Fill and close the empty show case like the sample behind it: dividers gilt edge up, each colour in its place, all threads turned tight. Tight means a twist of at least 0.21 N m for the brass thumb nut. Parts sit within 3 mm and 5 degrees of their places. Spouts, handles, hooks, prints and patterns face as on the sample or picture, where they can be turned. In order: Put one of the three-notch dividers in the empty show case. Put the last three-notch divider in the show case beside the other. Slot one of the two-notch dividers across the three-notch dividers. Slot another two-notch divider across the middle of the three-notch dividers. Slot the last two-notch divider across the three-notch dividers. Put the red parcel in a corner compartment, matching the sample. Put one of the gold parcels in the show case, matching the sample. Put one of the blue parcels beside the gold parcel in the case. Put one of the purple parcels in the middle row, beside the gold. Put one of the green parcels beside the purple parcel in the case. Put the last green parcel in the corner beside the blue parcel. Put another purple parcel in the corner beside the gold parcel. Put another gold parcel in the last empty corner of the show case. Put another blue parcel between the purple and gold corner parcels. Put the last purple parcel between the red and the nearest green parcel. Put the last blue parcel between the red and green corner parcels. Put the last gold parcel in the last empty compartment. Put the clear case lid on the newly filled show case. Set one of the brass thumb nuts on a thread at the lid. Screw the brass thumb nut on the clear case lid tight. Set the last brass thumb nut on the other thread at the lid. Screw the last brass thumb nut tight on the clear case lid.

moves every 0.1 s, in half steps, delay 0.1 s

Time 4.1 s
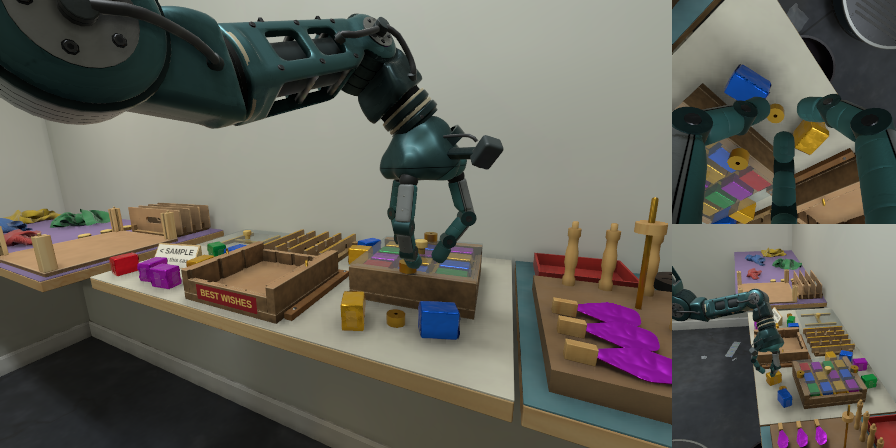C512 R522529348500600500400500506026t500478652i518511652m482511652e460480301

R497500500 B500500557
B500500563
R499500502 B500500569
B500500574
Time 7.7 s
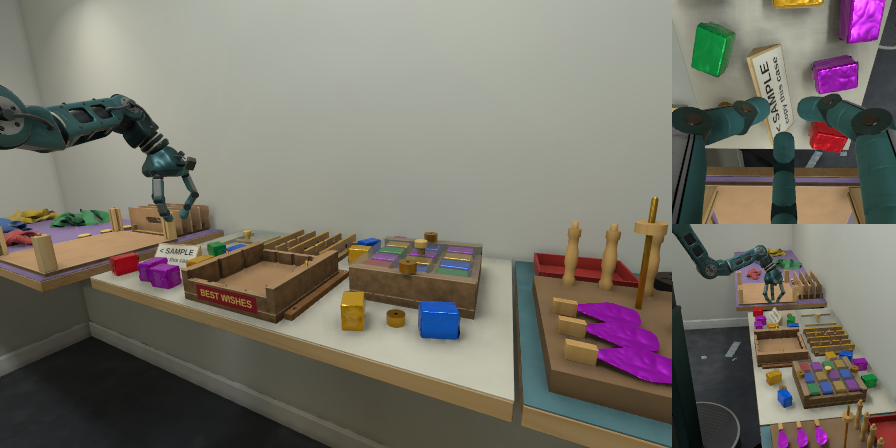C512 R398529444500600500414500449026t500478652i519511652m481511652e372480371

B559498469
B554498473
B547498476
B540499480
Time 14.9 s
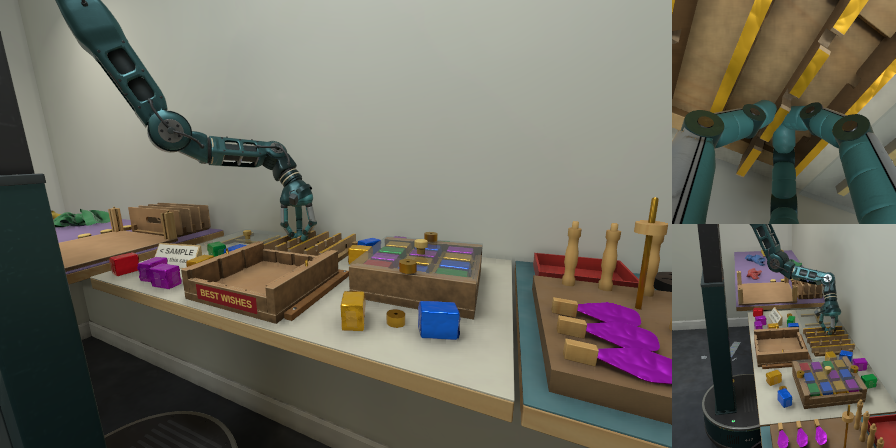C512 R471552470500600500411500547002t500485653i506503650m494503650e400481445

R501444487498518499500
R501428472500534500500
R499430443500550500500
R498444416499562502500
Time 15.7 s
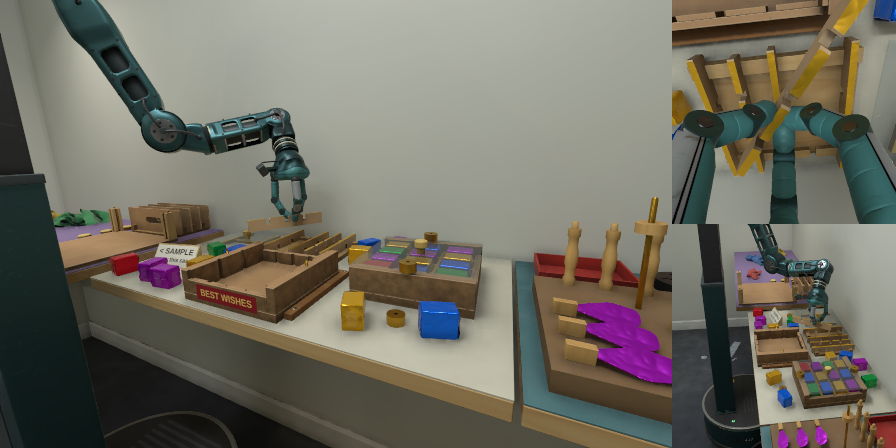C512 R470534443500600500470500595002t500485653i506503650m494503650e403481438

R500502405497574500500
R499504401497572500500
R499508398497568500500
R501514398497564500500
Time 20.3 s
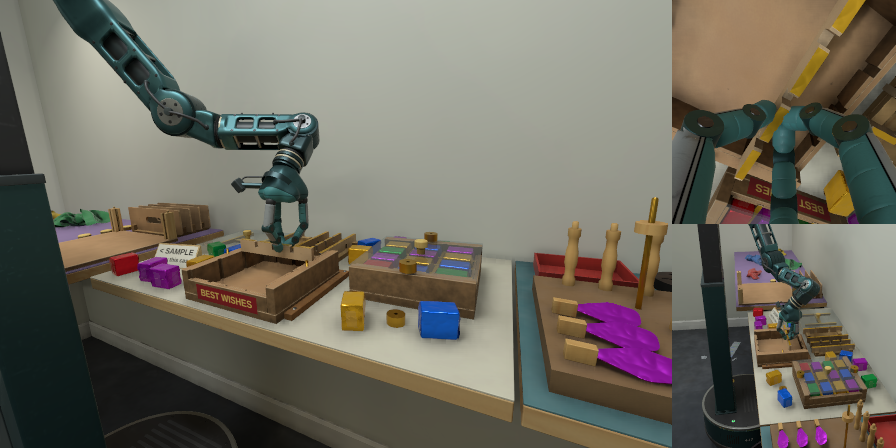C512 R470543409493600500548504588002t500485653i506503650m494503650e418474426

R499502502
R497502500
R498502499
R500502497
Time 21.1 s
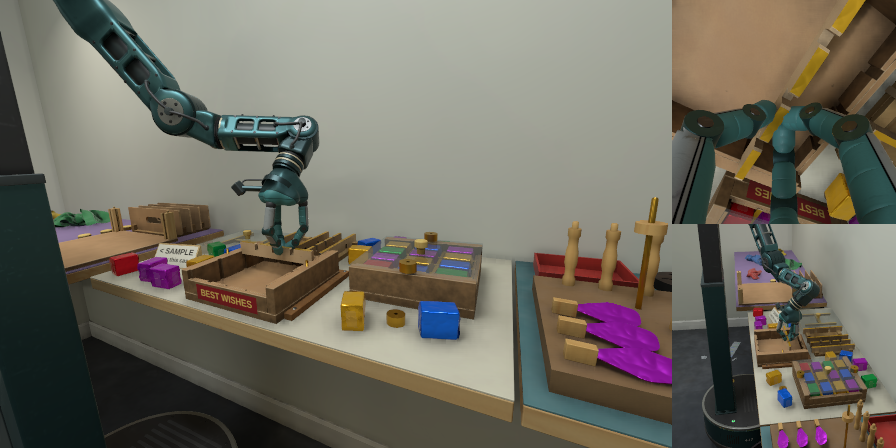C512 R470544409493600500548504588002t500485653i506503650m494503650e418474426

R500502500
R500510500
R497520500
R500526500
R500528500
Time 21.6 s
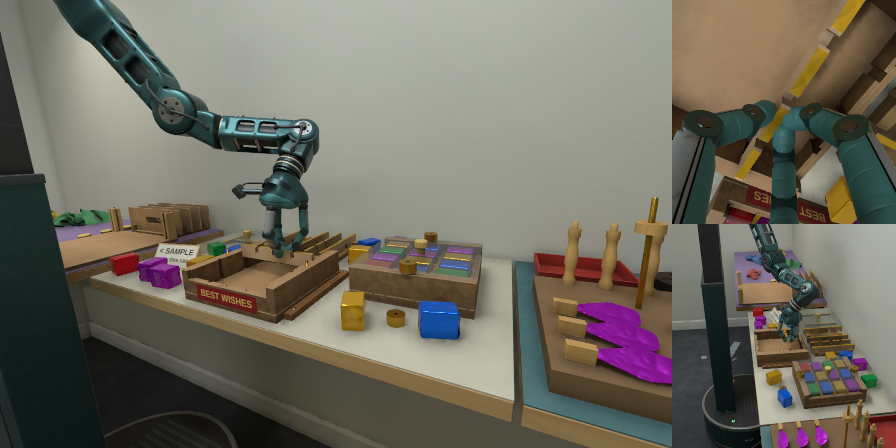C512 R470548409493600500548504588002t500485653i506503650m494503650e419473426

R500526500
R500522500
R500516500
R500510500t500519491i483490488m517490488
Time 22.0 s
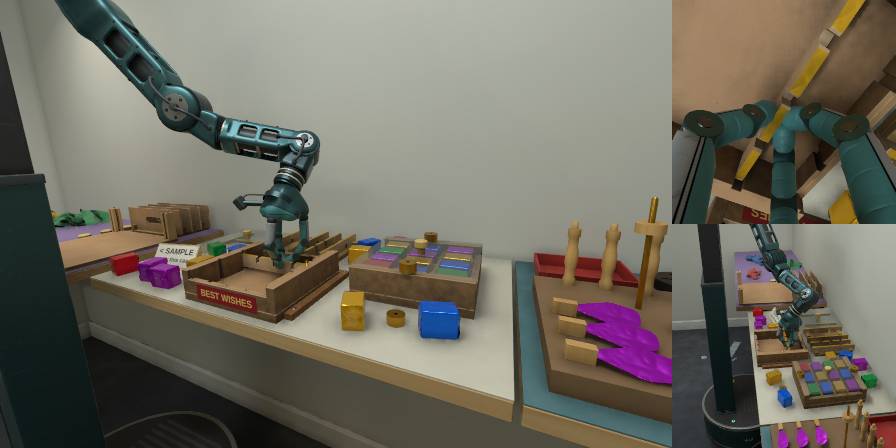C512 R470553409493600500548504588002t500485653i506503650m494503650e421471425

Rt500506497i494496496m506496496
Rt500499500i501500500m499500500
Rt500499500i501501500m499501500
Rt500499500i502501500m498501500
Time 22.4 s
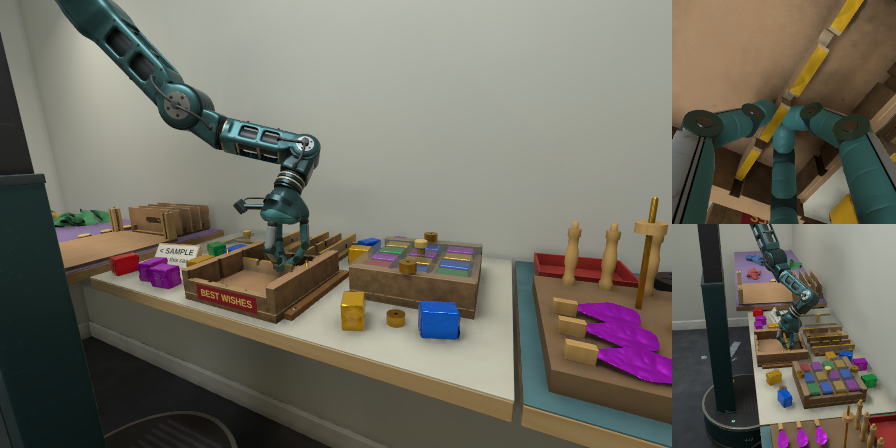C512 R470553409493600500548504588005t500483653i507504651m493504650e422471425

Rt500498500m498501500
Rt500496499i506503500m494503500
Ri508505501m492505501
Rt500499499m493504502
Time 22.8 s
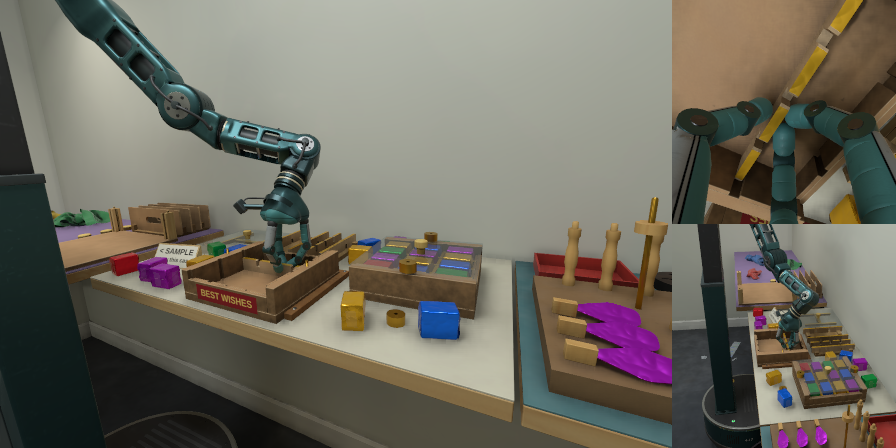C512 R470553409493600500548504588018t500478653i513508651m487508651e422471425

Rt500502500i505503502
R500498500
R500484500m499501501
R503468505500496500500
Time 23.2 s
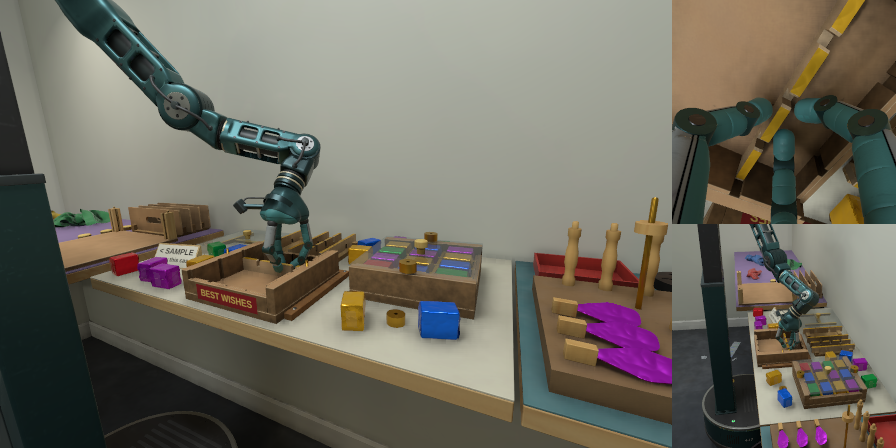C512 R470552409493600500548504588021t500481653i517510652m484509652e421472425

R512456532501474498500
R521454561503450497500t500498500i502501500m498501500
R530466579504432498500t500497500m497502500
R533482584504424498500i502501500
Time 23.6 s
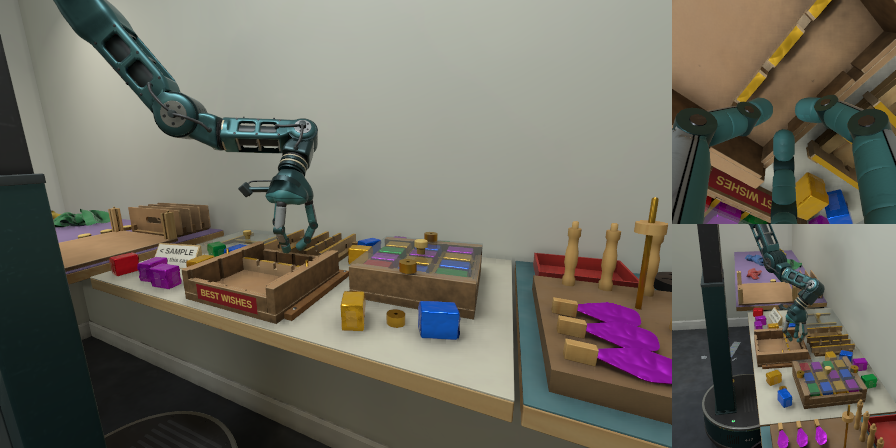C512 R475543420494600499517501599024t500479653i518510653m482510652e416475431

R533492584503420497500
R530498579504420495500
R529500576505420497500
R531500577504420495500
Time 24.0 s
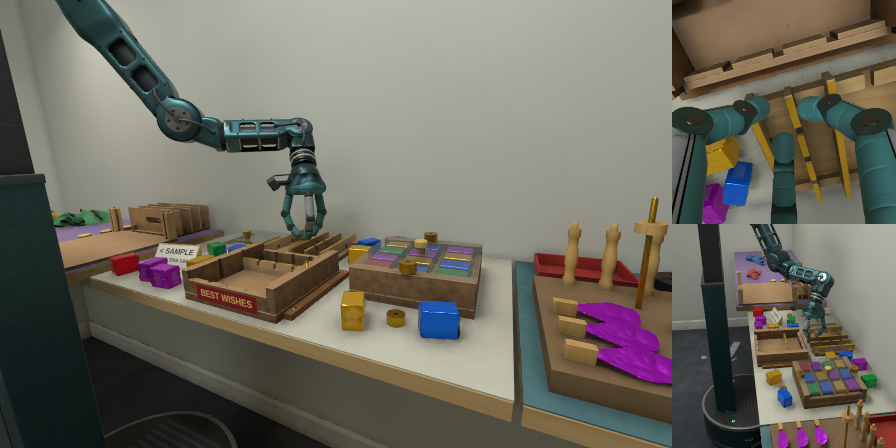C512 R482542438497600499458499591027t500478653i519511653m481511653e413476437

R533502584504420495500
R533504587503424497500
R532508579501438496500
R526510565501456496500
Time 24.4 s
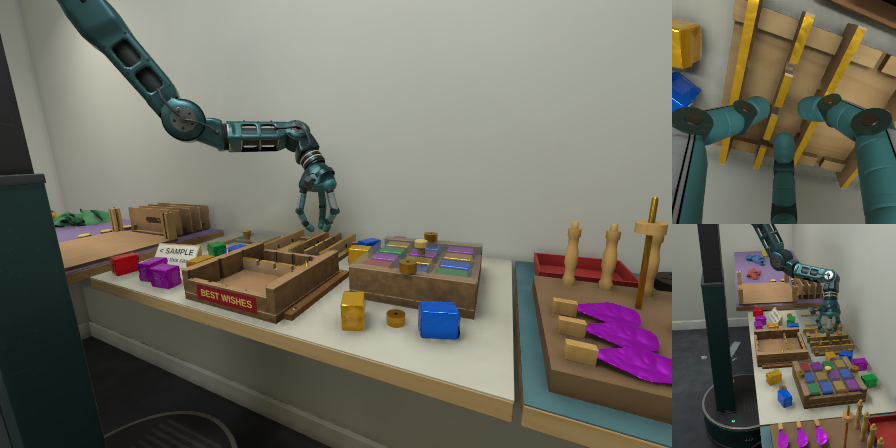C512 R489544457500600499414500552027t500478653i519511653m481511653e413475443

R514508536501478498500
hold
hold
R498500499
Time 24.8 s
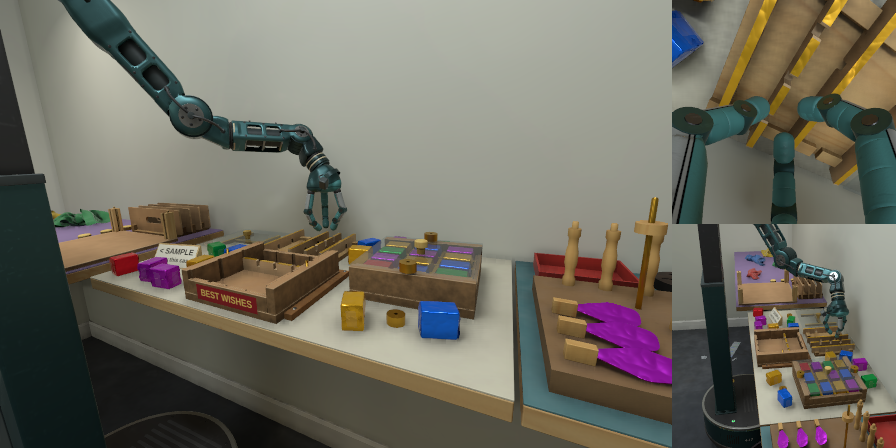C512 R491544460500600500412500547027t500478653i519511653m481511653e415473444

R500504500
R499522502
R502538501
R502536501
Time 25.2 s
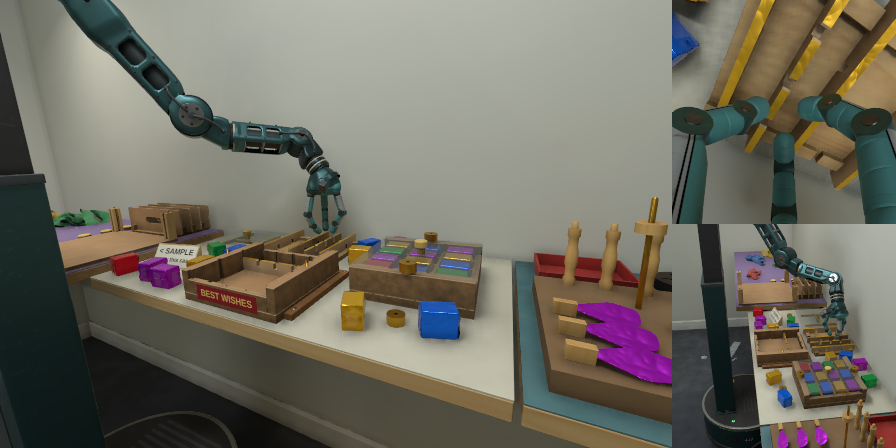C512 R491549460500600500412500547027t500478653i519511653m481511653e416472445

R502526501t500503500i498499500m503498500
R500522500t500504499i496498499m504498499
R500518500t500508497i491495496m509495496
Rt500504500i496498500m503498500
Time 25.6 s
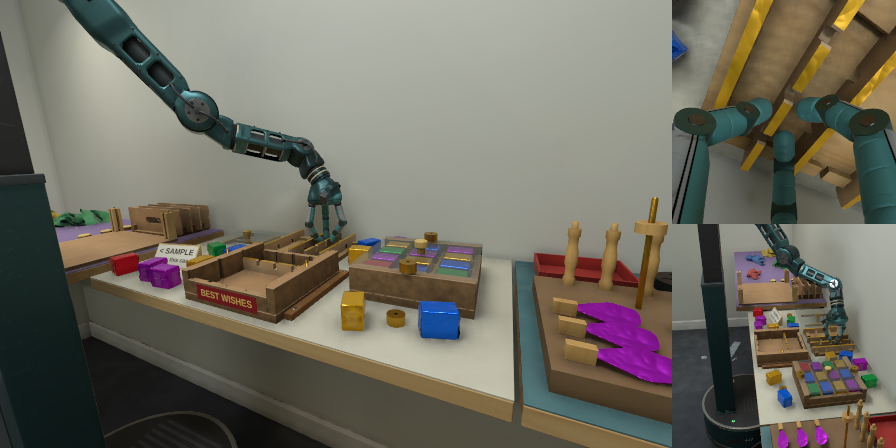C512 R491554460500600500412500547019t500482652i515509652m484509652e419470446

R500504500t500503501i497498501m503499501
Rt500497501
Ri497498501m503498501
Ri496497500m504498500
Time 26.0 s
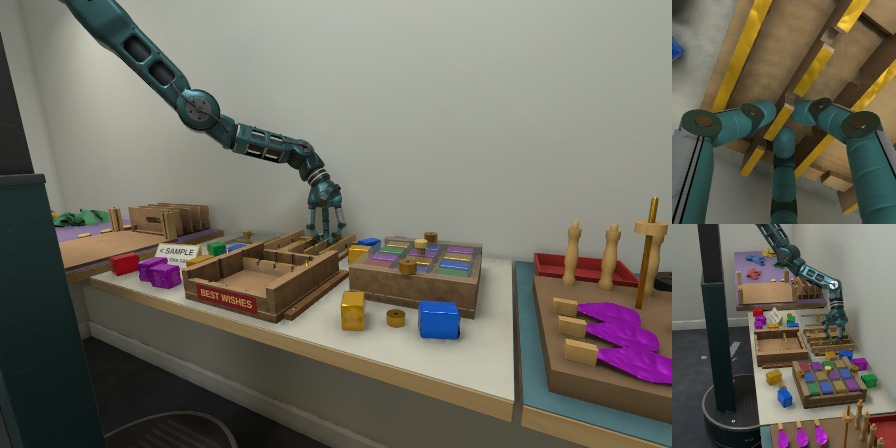C512 R491554460500600500412500547015t500482652i512507653m487508653e419470446

Rt500499500i495497500m505497500
Ri495497500m505497500
Ri495497500m505497500
Ri495497499m505497499
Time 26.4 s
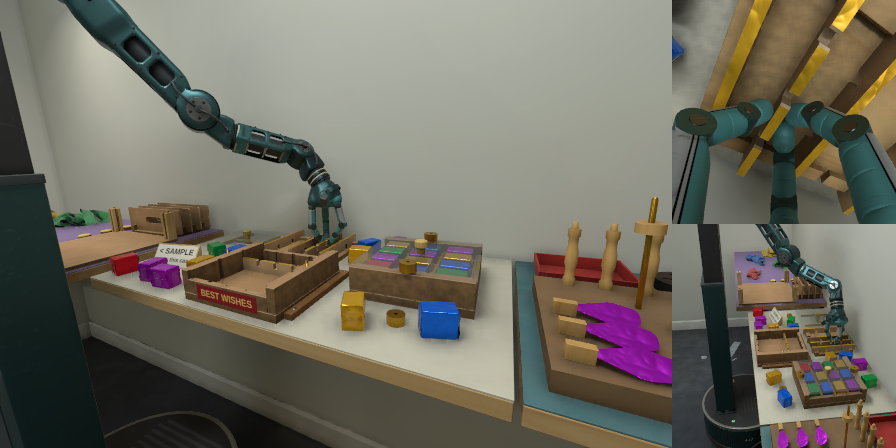C512 R491554460500600500412500547008t500481652i507504654m492504653e419470446

Rt500506498i492495495m508495495
Rt500515493i482490486m518490487
Rt500522488i474485477m526485478
hold
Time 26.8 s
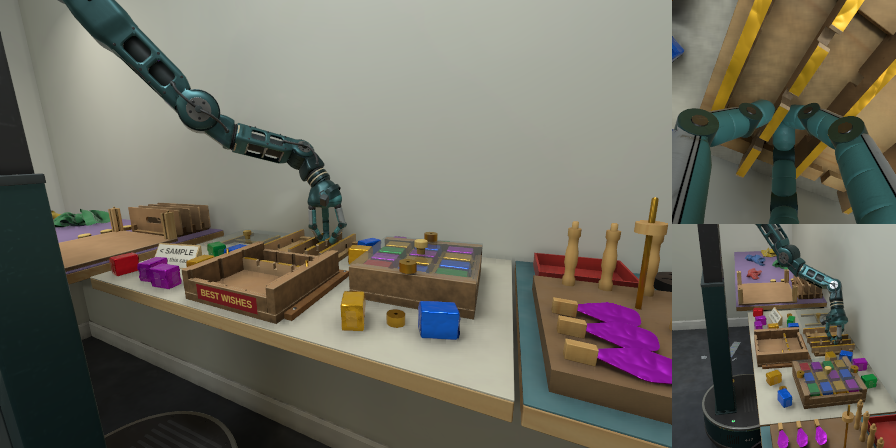C512 R491554460500600500412500547003t500484651i505503652m494503652e419470446

R500496500t500520489i474485478m526485479
R500482500
R498464499500502500500
R492440485500516500500
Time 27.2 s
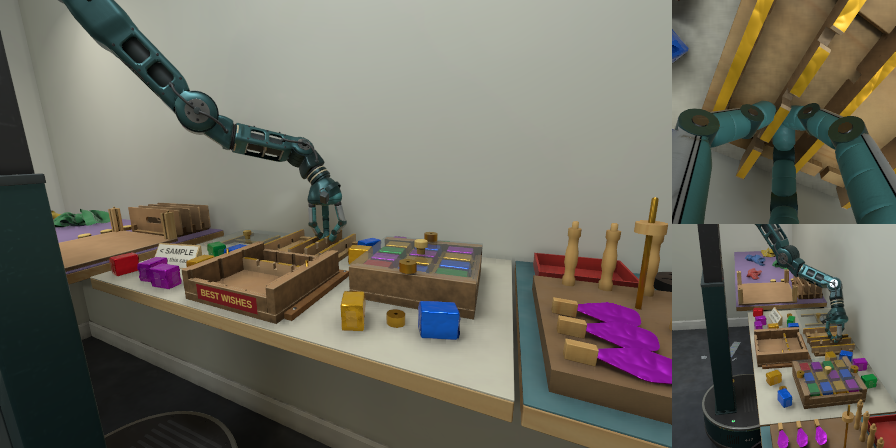C512 R491550460500600500412500547002t500484651i505503652m495503652e417472445

R485420466500532500500
R473422440500550500500
R463438415499562502500
R457460397499570502500
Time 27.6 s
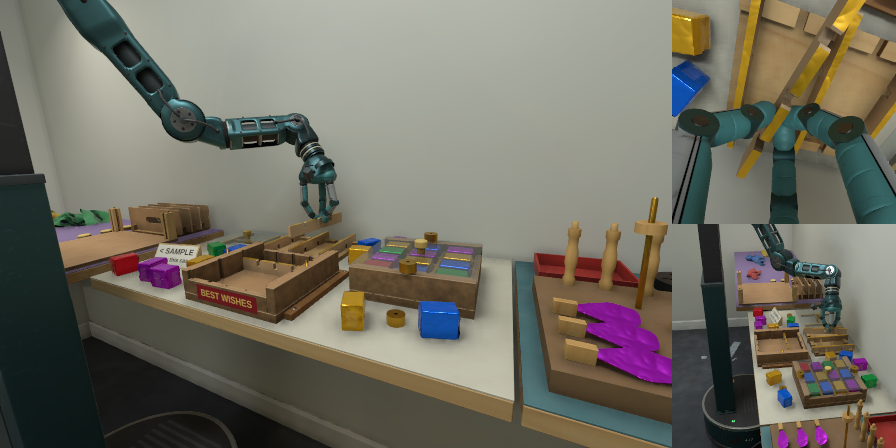C512 R484534446501600500438501578002t500484651i505503652m495503652e411477440

R455478390499576502500
R454490388497580503500
R454496388497582503500
R454502388497580500500
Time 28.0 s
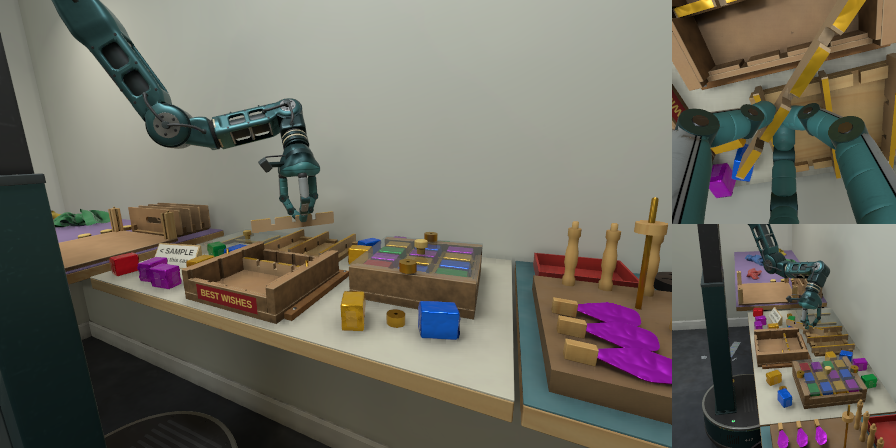C512 R476531425500600500484500599002t500484651i505503652m495503652e408479432

R452508387497576500500
R453516390496570502500
R456524395496560502500
R465534419499544502500
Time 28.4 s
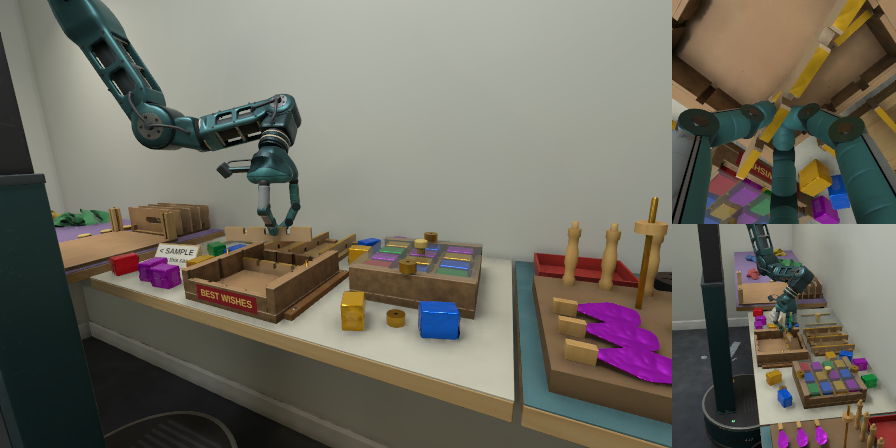C512 R465536399499600498539502592002t500484651i505503652m495503652e406480423

R477540448499530502500
R490528475497516500500
hold
hold
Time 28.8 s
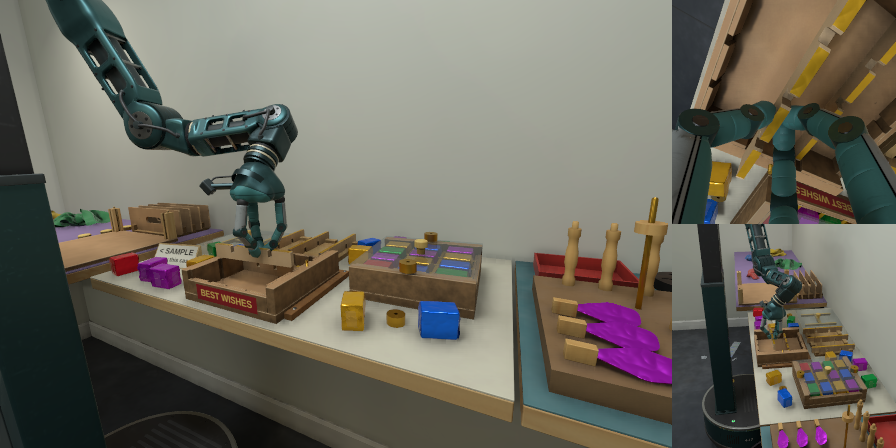C512 R463540394499600498549503587002t500484651i505503652m495503652e406480420

hold
R499500502
R499504502500500503500
R499508502
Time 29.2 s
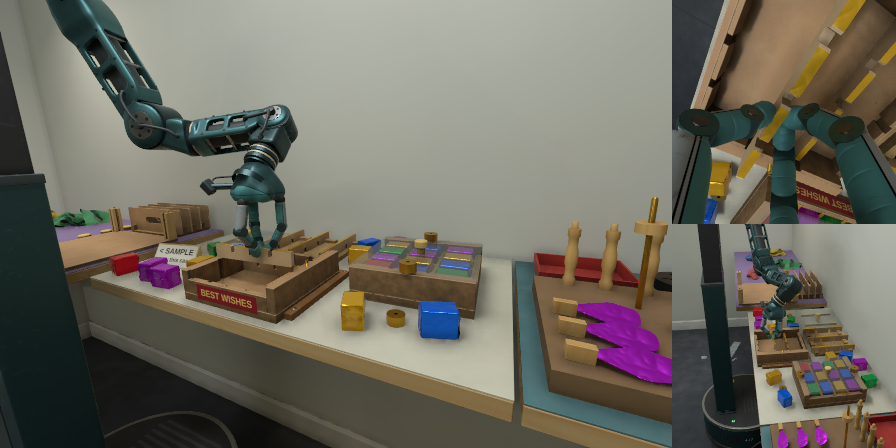C512 R462541394498600497548503587002t500484651i505503652m495503652e407480421

R500508503
R500506503
R500506500
R498508499
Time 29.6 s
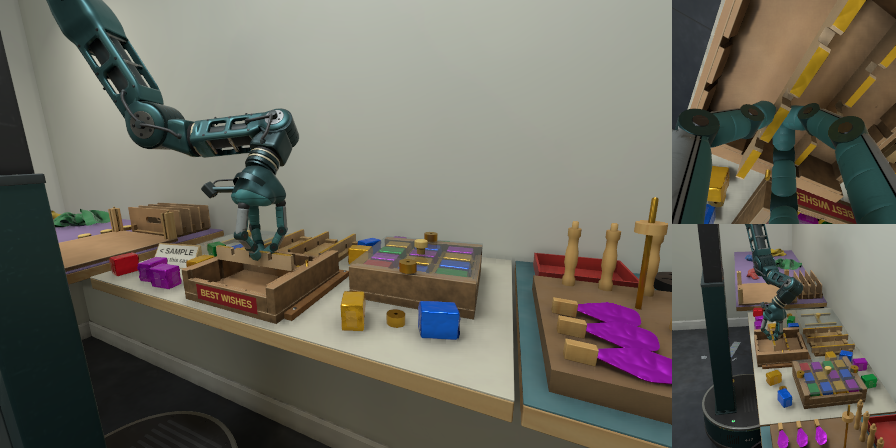C512 R462543395498600497548503587002t500484651i505503652m495503652e407480421

R500508500
R500510500
hold
hold
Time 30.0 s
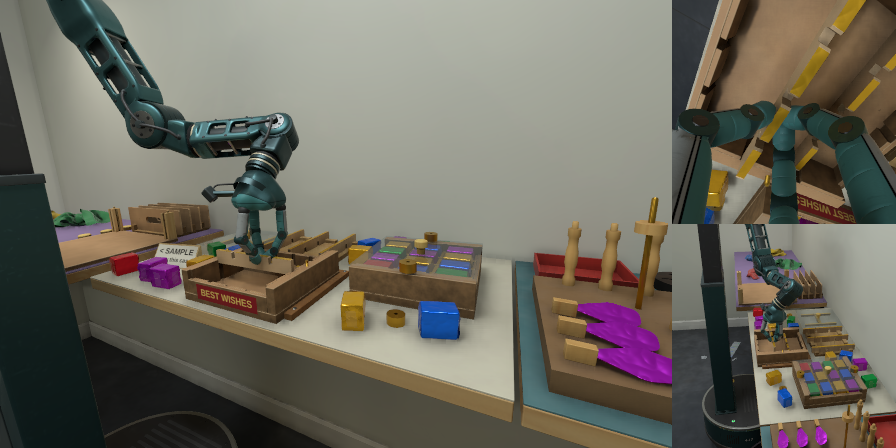C512 R462544395498600497548503587002t500484651i505503652m495503652e407480421

hold
R500510500
R500522500
R500528500
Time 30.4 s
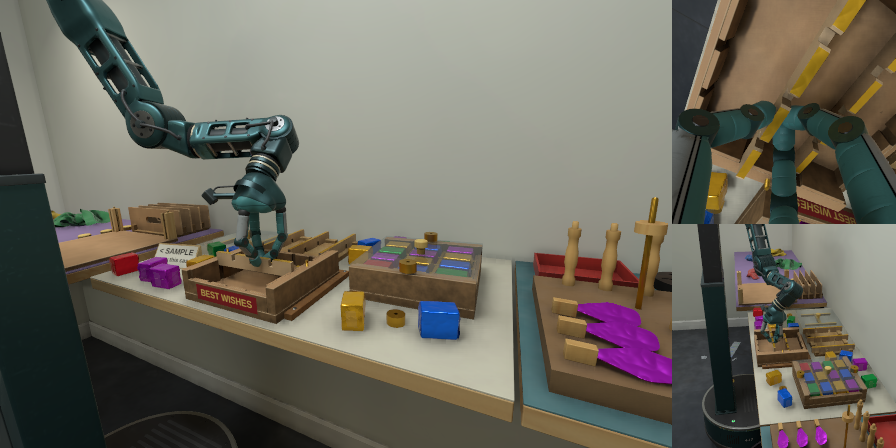C512 R462547395498600497548503587002t500484651i505503652m495503652e408480421

R500528500
R500524500
R500520500
R499516502
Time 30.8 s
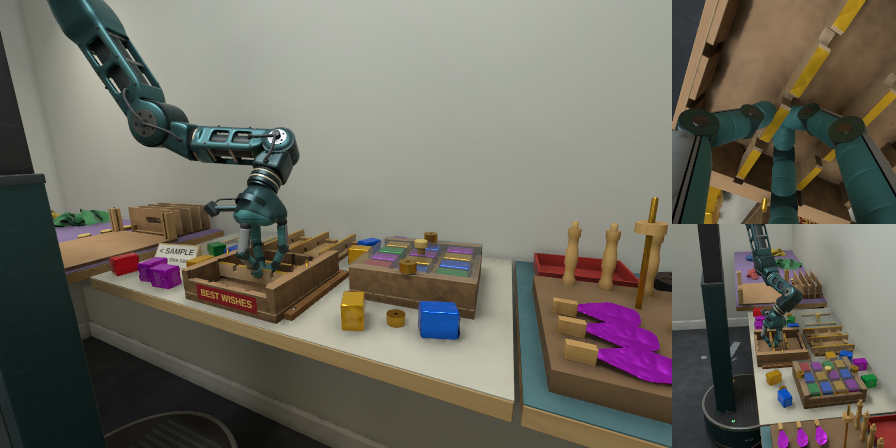C512 R462552395498600497549503587002t500484651i505503652m495503652e409479420

R500510500t500515492i480488485m520489485
R500504500t500505498i493496496m507496496
Rt500499500i501500500m499500500
Rt500499500
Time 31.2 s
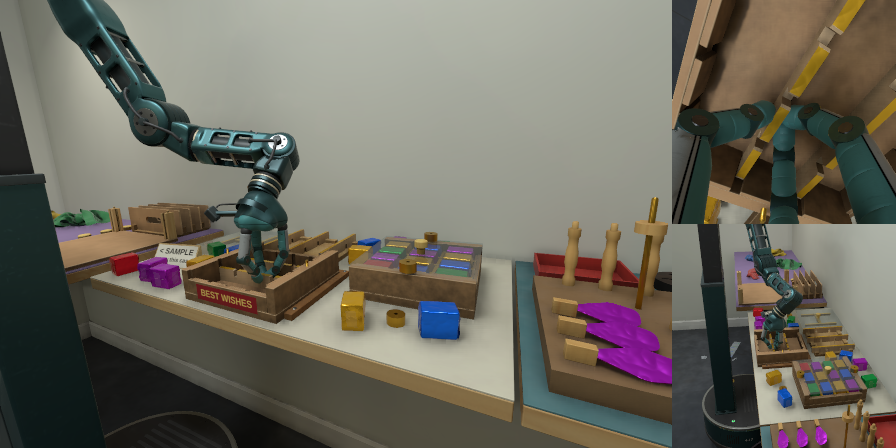C512 R462553395498600497548503587005t500483652i506504652m494504652e409479420

Rt500499499i501501499m499501499
Rt500499499i501501499m499501499
Rt500497500i503502500m497502500
Rt500496500
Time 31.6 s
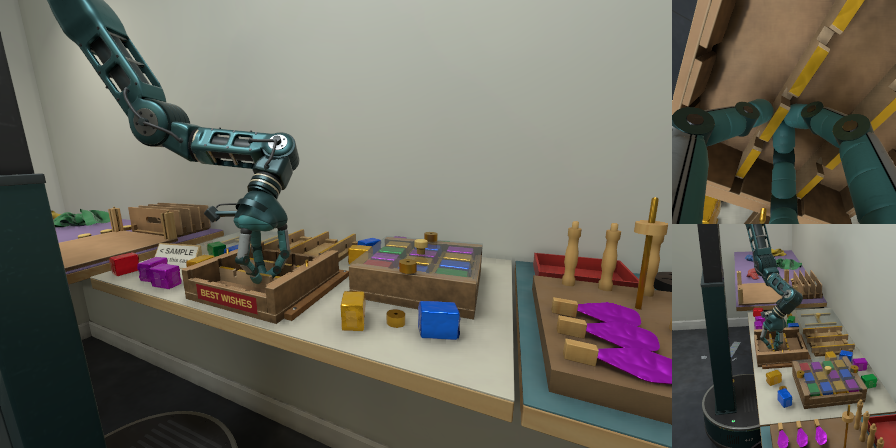C512 R462553395498600497548503587009t500480651i508505652m492505652e409479420

Rt500497500
Rt500499500i507504500m494504500
R500498500t500501501
R500484500t500502501m494503500
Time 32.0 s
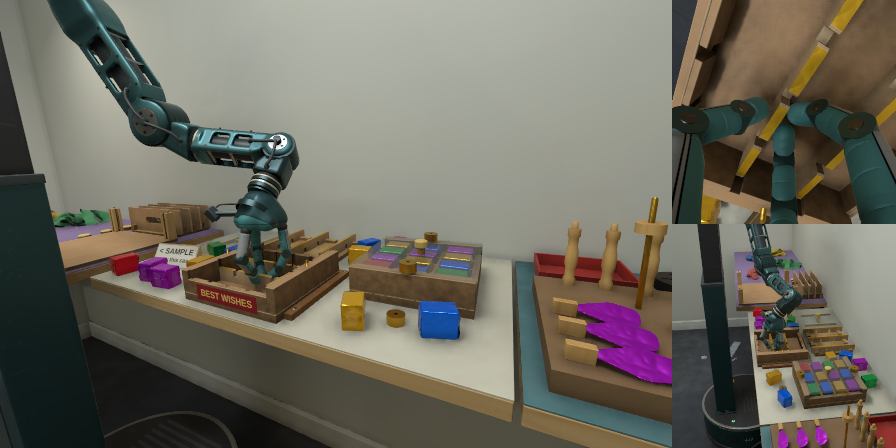C512 R462553395498600497548503587019t500478651i514508652m487508652e409479420

R499468504500498500500t500503501
R498454530502484501500
R496448560502468501500t500499500i503502500m497502500
R495458591502452501500
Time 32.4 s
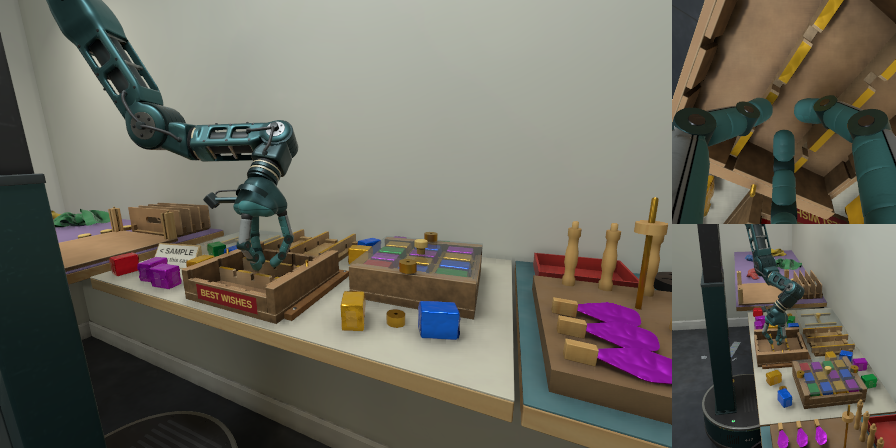C512 R462544401498600498538503593022t500480652i517510652m483510652e404481423

R493474608502438501500
R494486617503428500500t500499500
R492494615503424500500
R494498611503424500500
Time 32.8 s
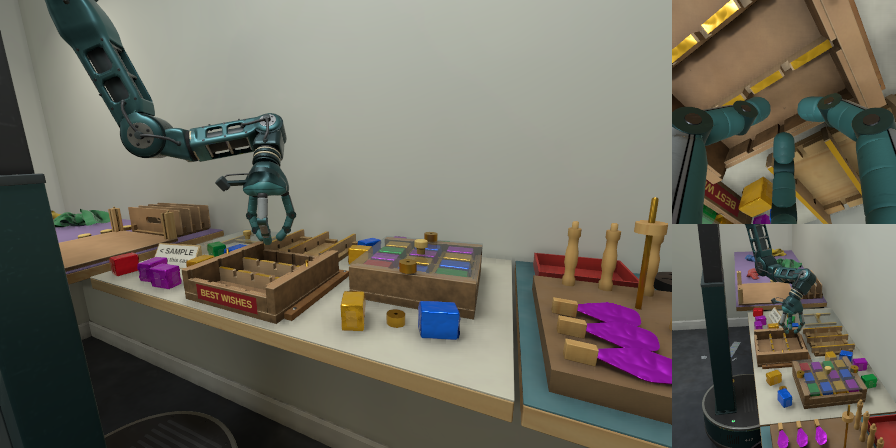C512 R460540428498600497480502598027t500478652i519511652m481511652e395485431

R495500610506422500500
R494502611506422500500
R492502615503424500500
R494506617503430500500
